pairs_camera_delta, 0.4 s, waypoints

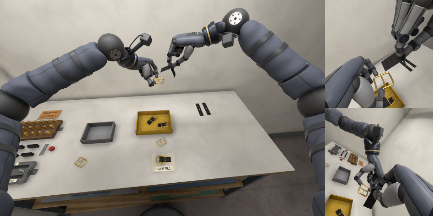R 37 -168 481, -40 58 71, -90 -41 -17, 0, tips 16 40 123, 16 54 124, 7 45 63, -10 43 56, -22 42 51. L -26 -114 540, 45 69 56, -20 69 -70, 21, tips 17 -21 107, 17 -70 108, 6 -44 66, -10 -42 59, -21 -41 53. Base. Head 0 46. Camera 621, 0 -69 -72

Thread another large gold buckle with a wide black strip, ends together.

R: position x=-16 y=-1 z=-4 rotation rx=+0.5 ry=-3.9 rz=-1.8 thumb thumb_x=+1 thumb_y=+7 thumb_z=-2 index index_x=+1 index_y=-7 index_z=-2 middle middle_x=+0 middle_y=+0 middle_z=+0 ring ring_x=+0 ring_y=+0 ring_z=+0 little little_x=+0 little_y=+0 little_z=+0 | L: position x=+14 y=-5 z=-2 rotation rx=-0.1 ry=-2.3 rz=-2.5 grip=-4 thumb thumb_x=+0 thumb_y=-2 thumb_z=-1 index index_x=+0 index_y=+4 index_z=-1 middle middle_x=+0 middle_y=+0 middle_z=+0 ring ring_x=+0 ring_y=+0 ring_z=+0 little little_x=+0 little_y=+0 little_z=-1 | base forward=+0 left=+0 turn_left=+0.0 | head pan=+0.0 tilt=-0.3
